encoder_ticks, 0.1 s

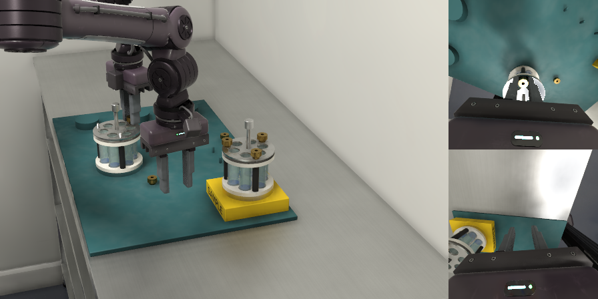R joints 124 60 -134 107 -72 11 33, 451 -334 132, 0 0 -100, -98 -17 0, 35. L joints 119 7 -128 102 -51 21 26, 443 15 117, 0 0 -100, 38 -92 0, 19. Torso joints 822. Base. Camera 173 -1420 748, 29 85 -44, 95 -32 0
3455,2733,521,3271,1233,2173,2420,35,3401,2125,591,3211,1467,2289,2339,19,822,0,0,2048

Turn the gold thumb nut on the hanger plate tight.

3455,2733,521,3271,1233,2173,2421,35,3424,2109,564,3216,1504,2304,2051,0,822,0,0,2048
